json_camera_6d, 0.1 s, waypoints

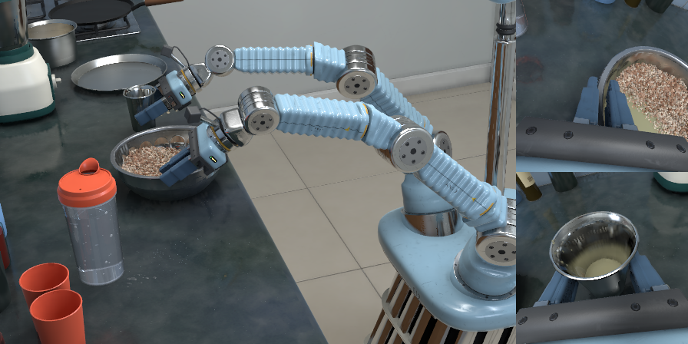R -276 -140 2009, -85 53 3, -25 -45 86, 65. L -175 5 1682, -79 54 29, -12 -60 79, 15. Camera 876, -6 -88 -48
{"right": {"position": [-0.276, -0.140, 2.009], "rotation": [-0.469, -0.720, -0.513, -0.248, -0.449, 0.858], "gripper": 0.065}, "left": {"position": [-0.175, 0.005, 1.682], "rotation": [-0.599, -0.591, -0.541, -0.123, -0.599, 0.791], "gripper": 0.015}}

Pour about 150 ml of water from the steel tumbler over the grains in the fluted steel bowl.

{"right": {"position": [-0.275, -0.130, 2.016], "rotation": [-0.471, -0.714, -0.519, -0.259, -0.450, 0.855], "gripper": 0.055}, "left": {"position": [-0.175, 0.005, 1.682], "rotation": [-0.595, -0.595, -0.540, -0.120, -0.599, 0.792], "gripper": 0.000}}
